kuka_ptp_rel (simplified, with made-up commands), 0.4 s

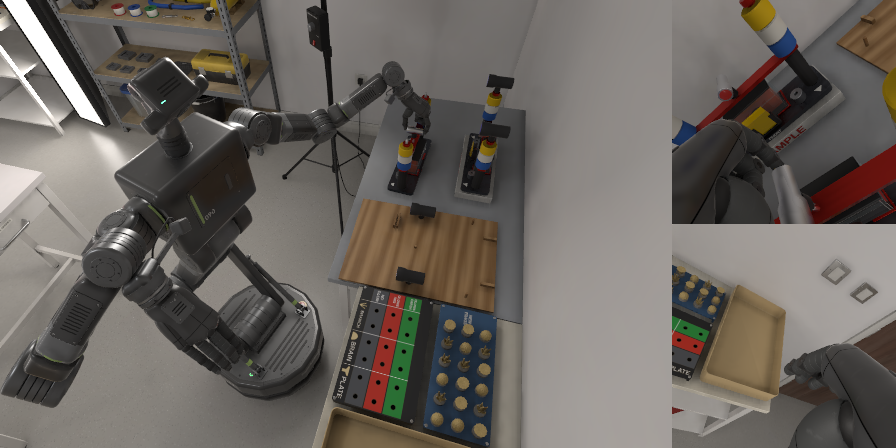R joints 98 64 -48 115 -95 109 -134, 380 -305 450, 0 0 -100, 100 0 0, 96, tips 15 -12 123, 21 106 124, 4 106 125, -13 107 122, -28 104 102. L joints 9 55 47 76 50 -91 -29, 333 703 179, -1 0 -100, -98 -20 1, 36, tips 12 -12 124, 13 -80 125, 6 -45 63, -11 -43 56, -22 -42 51. Torso joints 380. Base. Camera 743 -406 1126, -36 50 -79, 84 53 -5

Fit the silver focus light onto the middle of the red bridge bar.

L: PTP_REL {A1 -1.10, A2 -1.59, A3 -0.21, A4 0.83, A5 -1.41, A6 1.51, A7 0.43}
L: GRIP(20.2)
L: SET_thumb({thumb_x 2.0, thumb_y -0.1, thumb_z 0.8})
